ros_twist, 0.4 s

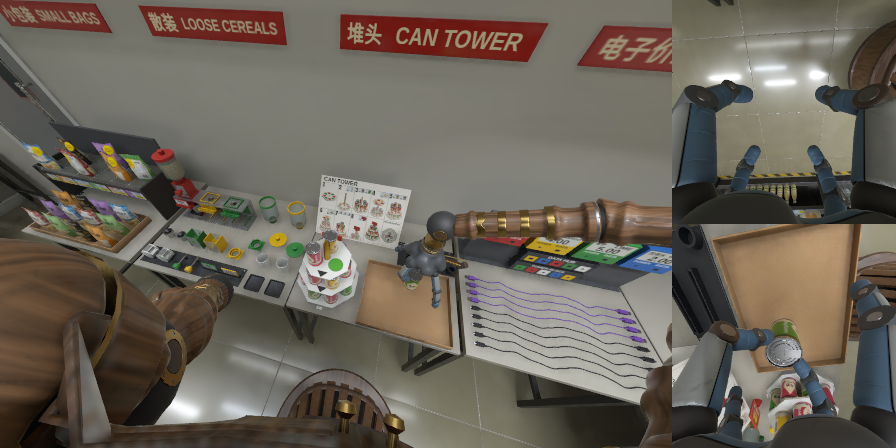R 558 -175 180, 0 0 -100, -57 82 0, 45, tips 0 -33 177, 117 0 176, 0 32 177, -121 0 175. L 80 782 27, 0 0 -100, 64 -77 0, 120, tips 0 70 179, 69 0 179, 0 -69 179, -69 0 179. Base. Camera 111 19 932, 63 15 -76, 23 -97 0

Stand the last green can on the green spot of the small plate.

right_twist: {linear: {x: -0.017, y: 0.202, z: 0.119}, angular: {x: 0.01, y: 0.00, z: 0.20}}
right_gripper: {position: 0.030}
right_thumb: {thumb_x: 0.000, thumb_y: 0.000, thumb_z: 0.000}
right_index: {index_x: 0.000, index_y: 0.000, index_z: 0.000}
right_middle: {middle_x: 0.000, middle_y: 0.000, middle_z: 0.000}
right_ring: {ring_x: -0.002, ring_y: 0.000, ring_z: -0.004}
left_twist: {linear: {x: 0.000, y: 0.001, z: -0.001}, angular: {x: 0.00, y: 0.00, z: 0.00}}
left_gripper: {position: 0.121}
left_thumb: {thumb_x: 0.000, thumb_y: 0.000, thumb_z: 0.000}
left_index: {index_x: 0.000, index_y: 0.000, index_z: 0.000}
left_middle: {middle_x: 0.000, middle_y: 0.000, middle_z: 0.000}
left_ring: {ring_x: 0.000, ring_y: 0.000, ring_z: 0.000}
cmd_vel: {linear: {x: 0.000, y: 0.000}, angular: {z: 0.000}}
